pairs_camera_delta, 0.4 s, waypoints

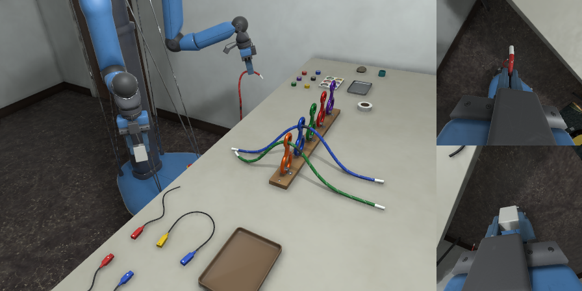R -262 10 1103, 8 86 51, -97 19 -16, 39. L 156 -358 1594, 27 80 53, -5 57 -82, 8. Base. Camera 1442, -6 -82 -56

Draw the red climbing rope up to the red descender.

R: position x=+0 y=-3 z=-2 grip=-38 | L: position x=-1 y=-3 z=-2 grip=-8 | base forward=+0 left=+0 turn_left=+0.0
